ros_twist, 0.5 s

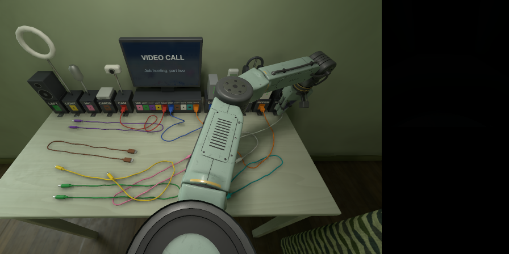R 785 -420 52, 18 2 -98, 3 -100 -2, 10. Base. Head 0 50. Camera 232 0 575, 65 0 -76, 0 -100 0

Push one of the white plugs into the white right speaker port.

twist: {linear: {x: -0.020, y: -0.002, z: -0.004}, angular: {x: 0.01, y: 0.06, z: 0.00}}
gripper: {position: 0.001}
cmd_vel: {linear: {x: 0.001, y: 0.000}, angular: {z: 0.002}}
head: {pan: 0.00, tilt: 0.00}
